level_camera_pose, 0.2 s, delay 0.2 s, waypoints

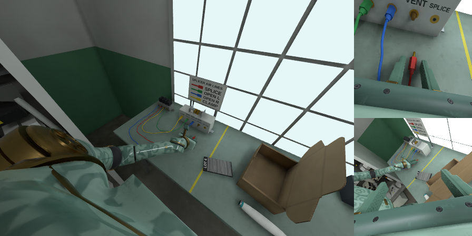R 459 168 61, -50 49 71, 86 35 36, 110. L 100 618 463, 49 59 64, 79 1 -61, 30. Base. Head 37 43. Camera 637, 0 69 73, 100 0 0
R615542265450549571586535536110 L525654366549559564579501439030 B500500500 E500500

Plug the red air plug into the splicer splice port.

L526655366549559564579501439000
